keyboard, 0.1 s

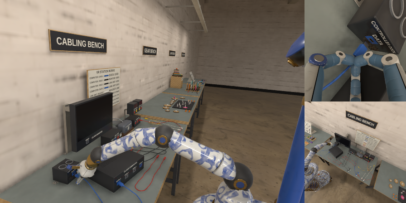R -351 661 876, -50 77 39, 18 -34 92, 0, tips 0 -9 134, 5 2 132, -7 5 134. Base. Camera 702, 1 24 97, 100 -6 0

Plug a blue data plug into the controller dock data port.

> z22 thumb 0 1 -1 index -1 -1 -2 middle 2 -1 -2
